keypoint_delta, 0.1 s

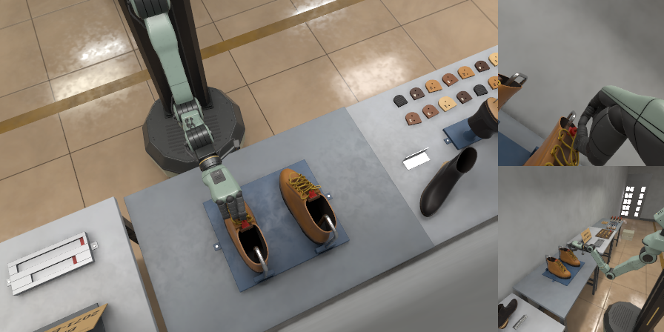R -40 1027 273, 29 70 -65, 29 -71 -64, 0, tips 22 48 128, 26 61 129, 8 54 76, -13 52 68. Camera 1236, -2 92 39, 100 2 0

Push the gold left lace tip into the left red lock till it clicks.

R501503499500500500500500500t502512493i502490493m500499502r500499502
